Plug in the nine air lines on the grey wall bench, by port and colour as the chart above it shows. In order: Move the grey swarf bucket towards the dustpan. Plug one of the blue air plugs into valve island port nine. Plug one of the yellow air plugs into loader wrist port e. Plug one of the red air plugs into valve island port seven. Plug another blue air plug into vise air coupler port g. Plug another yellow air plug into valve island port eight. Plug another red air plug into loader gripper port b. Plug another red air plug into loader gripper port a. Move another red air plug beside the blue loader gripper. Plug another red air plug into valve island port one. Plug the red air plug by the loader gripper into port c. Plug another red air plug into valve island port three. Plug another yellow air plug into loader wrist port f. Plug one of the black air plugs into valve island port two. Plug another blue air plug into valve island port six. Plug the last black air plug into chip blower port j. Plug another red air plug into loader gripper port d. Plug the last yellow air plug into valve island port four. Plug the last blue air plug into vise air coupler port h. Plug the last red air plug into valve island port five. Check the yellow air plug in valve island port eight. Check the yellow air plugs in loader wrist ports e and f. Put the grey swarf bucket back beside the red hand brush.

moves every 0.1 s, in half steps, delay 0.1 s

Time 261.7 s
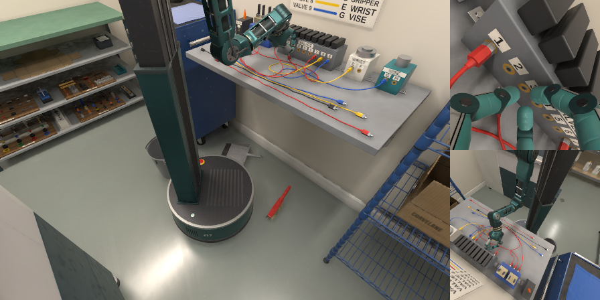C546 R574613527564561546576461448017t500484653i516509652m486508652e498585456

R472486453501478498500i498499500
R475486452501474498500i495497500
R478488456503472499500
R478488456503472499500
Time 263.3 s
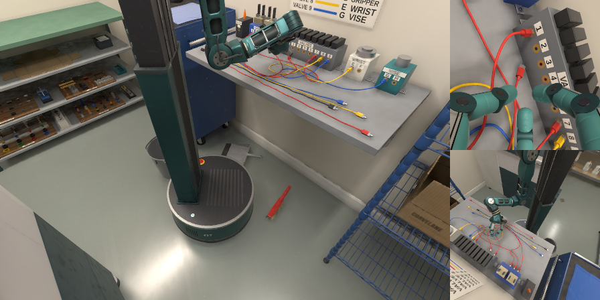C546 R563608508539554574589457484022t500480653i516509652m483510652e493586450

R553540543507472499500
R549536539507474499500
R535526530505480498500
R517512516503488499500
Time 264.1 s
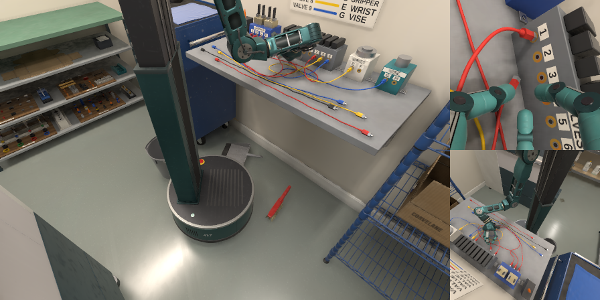C546 R574616518522549585590456501026t500479653i518510653m482511652e513582455

hold
R504510517492494503500
R507520534483490504500
R510528543481486503500
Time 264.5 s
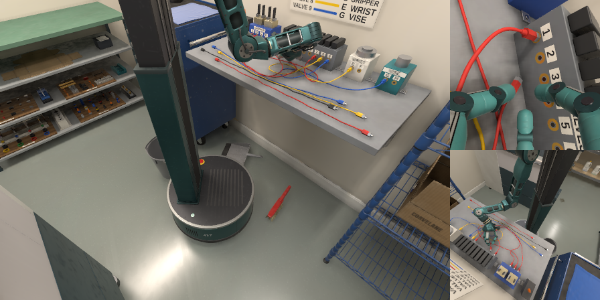C546 R574618521519553583590458507026t500479653i518510653m482511652e516581457

R509532539481488503500
R508532523488492503500
R503528508
R499518497
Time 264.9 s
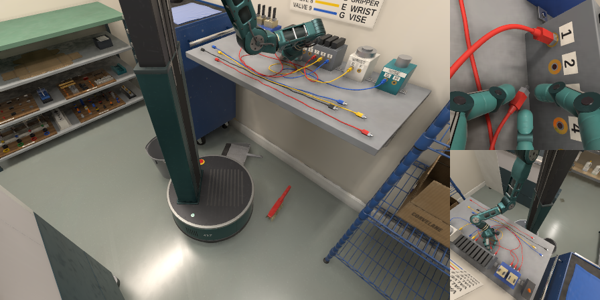C546 R576623527513560579590460516024t500480652i518511653m482510652e522578461

R499516497
Rm498501501
Rt500495502m497502502
Rt500499502i497498500m499500502
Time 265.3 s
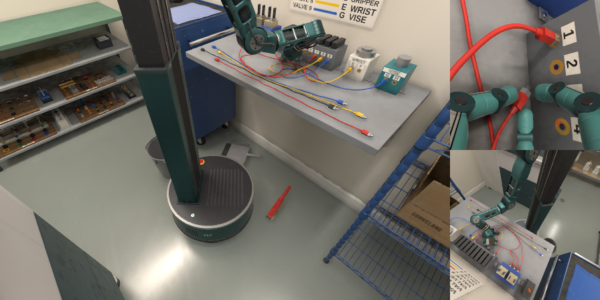C546 R575624526513560579590460516022t500482651i518511653m484509651e522578461

Rt500502502i495497500m502499502
Rt500502501m502499501
Rt500498501i495497500m499501501
Ri495497500
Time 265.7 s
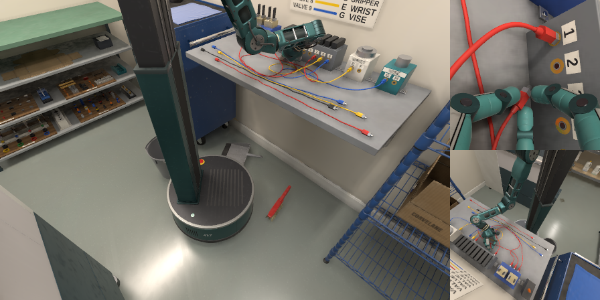C546 R576624526513560579590460516015t500485652i514508653m486508652e522578461

Ri495497500
R498512499i495497500
Ri495497500
Ri495497500
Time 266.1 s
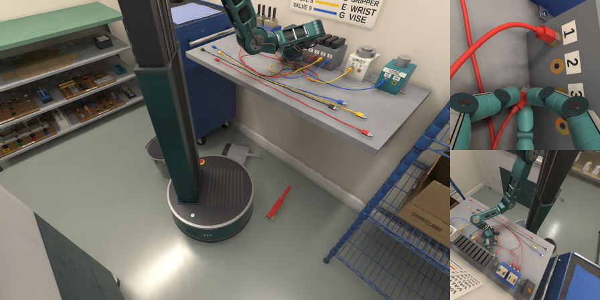C546 R576624526513560579590460516011t500485651i509505653m486508652e522578461

Rt500504498i493496495m506497497
Rt500515492i480489484m519489488
Rt500525485i471483471m531482476
Rt500526484i468481469m532481474
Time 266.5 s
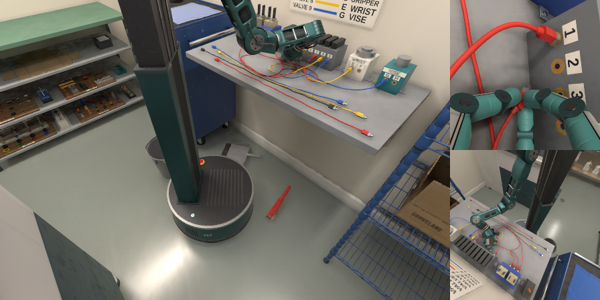C546 R576624527513560579590460516004t500487650i504503651m488507650e522578461

Rt500523485i471483473
Ri472484474
Ri472484472
Ri472484473
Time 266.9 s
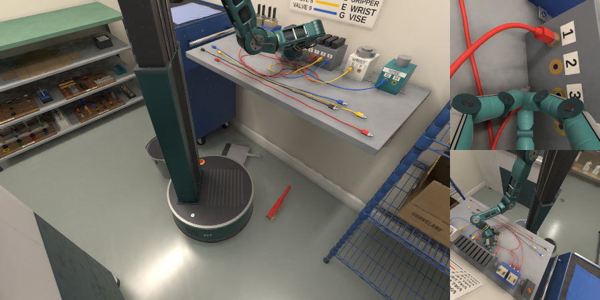C546 R576624527513559579590459515000t500490649i502501649m489506650e522578461

Ri489494492
Ri510506505
Ri515509507
Ri510506505
Ri501500500
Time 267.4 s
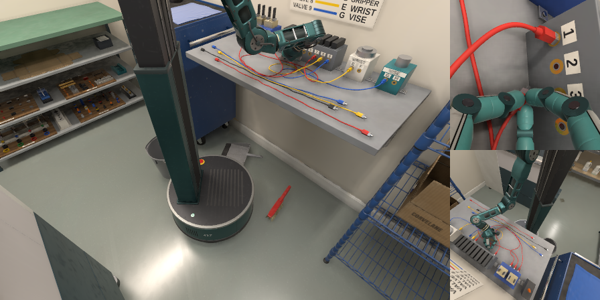C546 R576624527513560579590459516007t500490649i511507654m489506650e522578461

Ri494497498
hold
hold
hold
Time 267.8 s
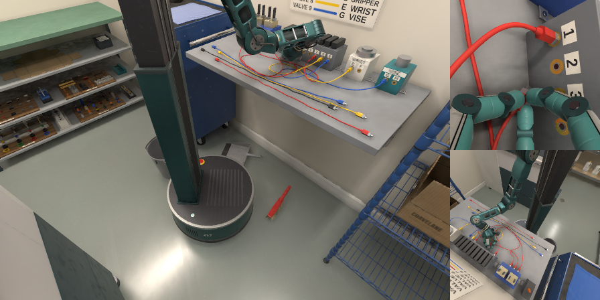C546 R576624527513560579590459516004t500490649i508505653m489506650e522578461

hold
R498496499
R498478499
R500464500500500500500
R499462497
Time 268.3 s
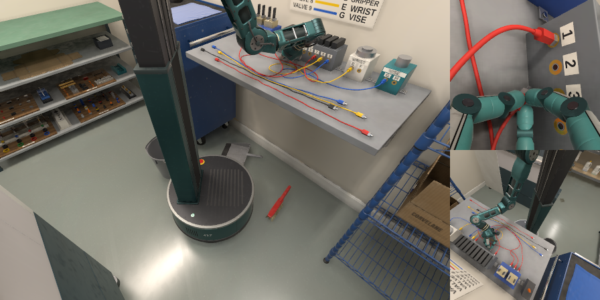C546 R575622527513561578590460516004t500491649i508504652m489506650e522578461

R498474499
hold
hold
hold
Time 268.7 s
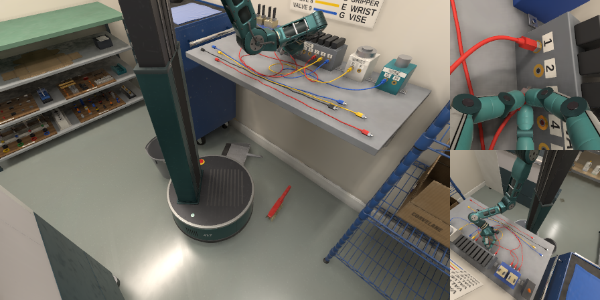C546 R575617526513561578590460516004t500491649i508504652m489506650e522578461

R497498497500510500500
R492496494500518500500
R487496494500522500500
R488496497500522500500
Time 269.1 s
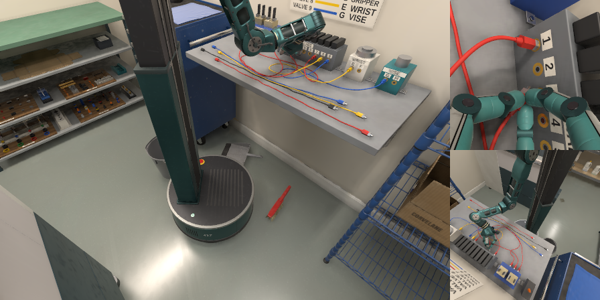C546 R575617526518561577591460510004t500491649i508504652m489506650e519580460

R490496498500522500500
R491496496497522501500
R491496496497522501500
R491496496500522500500
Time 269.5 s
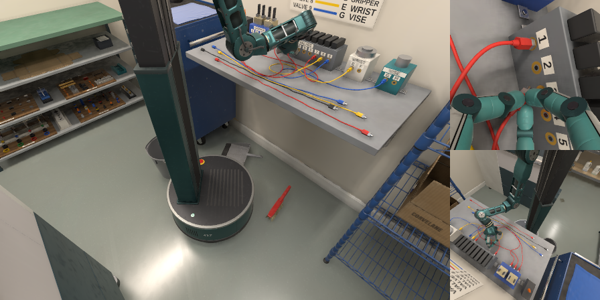C546 R573616525530562573592460496004t500491649i508504652m489506650e511582458

R490496498500522500500
R492496499499520502500
R496498498499520502500
R500500500500518500500
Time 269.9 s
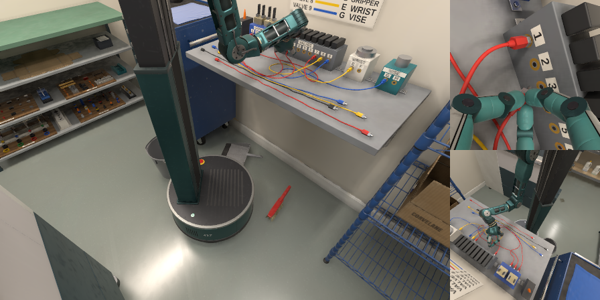C546 R571615524540562567590461483004t500491649i508504652m489506650e505584456

R499500502500516500500
R498498504500516500500
R498498504499518502500
R498500504499516502500
